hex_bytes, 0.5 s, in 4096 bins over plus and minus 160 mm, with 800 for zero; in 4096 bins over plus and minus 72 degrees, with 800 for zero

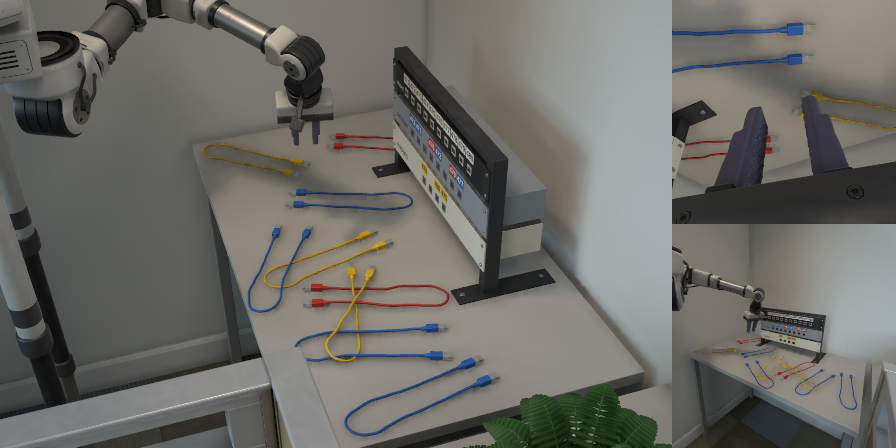R -99 921 1593, -4 94 32, -100 -1 -9, 28. Base. Camera 1111, -2 58 81, 100 4 0

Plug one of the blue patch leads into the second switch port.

7207D3A4B6D97FF4B3BF4800800800
